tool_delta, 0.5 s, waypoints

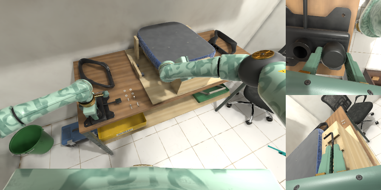R 281 424 483, 82 30 48, 29 52 -81, 4. L -256 584 293, -4 100 1, 24 2 -97, 47. Base. Head 0 54. Camera 1446, 0 81 58, 100 0 0

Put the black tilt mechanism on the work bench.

R501500500500500500496 L500500500502500500490
